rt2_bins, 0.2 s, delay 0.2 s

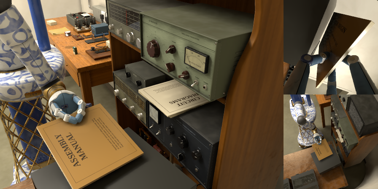R 562 108 206, 100 5 -2, 2 -1 100, 2, tips 0 -10 145, 6 6 144, -3 7 145. Camera 1143 2 608, -76 41 -50, 49 87 -3

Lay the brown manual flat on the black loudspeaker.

0 130 128 117 128 128 128 190 128 128 128 128 128 128 128 128 128
